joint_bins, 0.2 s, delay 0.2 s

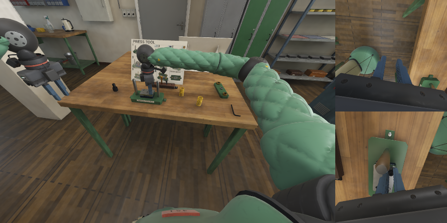R joints 90 33 -84 107 -89 95 164, 728 -38 929, 0 0 -100, -100 0 0, 12. L joints 107 67 -92 122 103 -98 -64, 623 340 1030, 0 0 -100, 86 -50 0, 26. Torso joints 544. Camera 144 -15 1308, 71 -16 -69, -21 -98 0

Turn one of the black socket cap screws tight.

128 128 128 128 128 128 128 64 128 128 128 128 128 128 128 60 128
